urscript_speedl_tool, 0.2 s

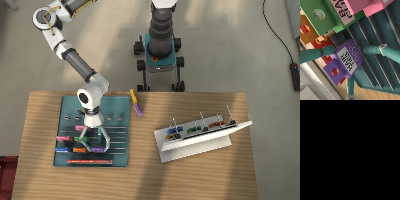R -245 1083 105, -1 77 -64, 87 32 38, 61, tips 0 -37 200, 31 18 199, -33 20 199. Base. Camera 1139, 0 95 30, 100 0 0

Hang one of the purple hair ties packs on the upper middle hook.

speedl(in_tool([-0.007, -0.004, -0.009, 0.00, 0.00, 0.00]), a=5)
rq_move(183)
set_thumb([0.000, 0.010, -0.004])
set_index([-0.023, -0.013, -0.005])
set_middle([0.019, -0.016, -0.003])
set_base([0.000, 0.000, 0.00])
